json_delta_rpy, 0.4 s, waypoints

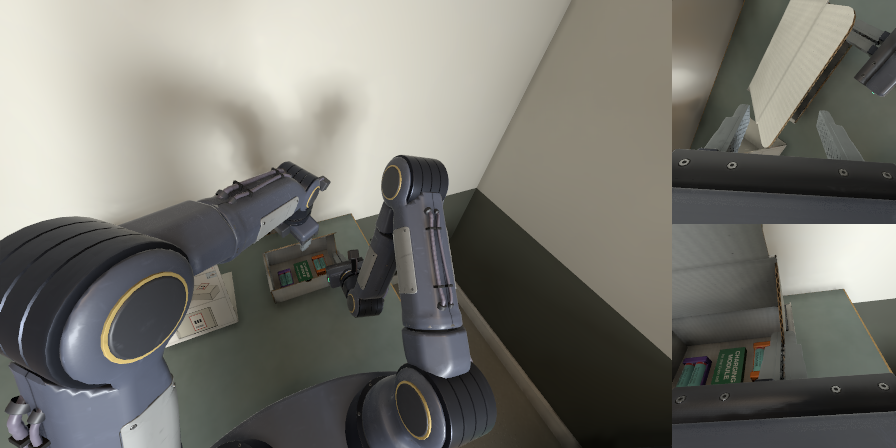R 500 -196 120, 93 -1 -37, -2 -100 -2, 2. L 484 -75 288, 34 4 -94, -85 -42 -32, 72. Base. Camera 47 -29 788, 64 -23 -73, -34 -94 0

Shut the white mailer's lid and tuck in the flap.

{"right": {"position": {"x": 0.8, "y": 0.4, "z": -1.1}, "rotation": {"roll": -0.2, "pitch": 0.0, "yaw": -0.5}, "grip": 0.00}, "left": {"position": {"x": 38.4, "y": -40.7, "z": 0.0}, "rotation": {"roll": 1.1, "pitch": 12.2, "yaw": -23.0}}, "base": {"forward": -0.7, "left": -1.0, "turn_left": 0.0}}
